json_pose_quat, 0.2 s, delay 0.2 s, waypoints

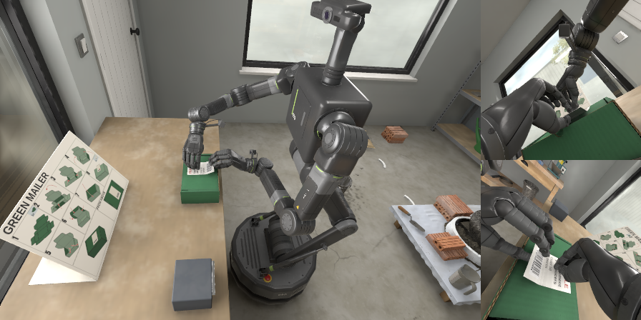R 447 -28 886, 3 22 -97, 15 96 22, 0, tips 13 52 120, 21 49 125, 3 51 124, -12 51 122, -28 52 110. L 379 -30 906, 93 3 -37, -37 -1 -93, 27, tips 15 -23 124, 21 -64 125, 4 -65 125, -12 -65 122, -27 -67 109. Base. Camera 405 765 1624, -13 -74 -66, -99 10 9
{"right": {"position": [0.447, -0.028, 0.886], "rotation": [0.008, 0.078, 0.991, 0.112], "gripper": 0.000, "thumb": [0.013, 0.052, 0.120], "index": [0.021, 0.049, 0.125], "middle": [0.003, 0.051, 0.124], "ring": [-0.012, 0.051, 0.122], "little": [-0.028, 0.052, 0.110]}, "left": {"position": [0.379, -0.030, 0.906], "rotation": [0.405, -0.595, 0.574, -0.392], "gripper": 0.027, "thumb": [0.015, -0.023, 0.124], "index": [0.021, -0.064, 0.125], "middle": [0.004, -0.065, 0.125], "ring": [-0.012, -0.065, 0.122], "little": [-0.027, -0.067, 0.109]}, "base": [0.000, 0.000, 0.000]}

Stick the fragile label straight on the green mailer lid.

{"right": {"position": [0.446, -0.031, 0.875], "rotation": [0.008, 0.075, 0.992, 0.103], "thumb": [0.013, 0.045, 0.121], "index": [0.023, 0.050, 0.125], "middle": [0.003, 0.051, 0.125]}, "left": {"position": [0.365, -0.031, 0.908], "rotation": [0.406, -0.596, 0.574, -0.388], "gripper": 0.010, "thumb": [0.013, -0.030, 0.123], "index": [0.021, -0.065, 0.126], "middle": [0.004, -0.064, 0.125]}, "base": [0.000, 0.001, 0.000]}
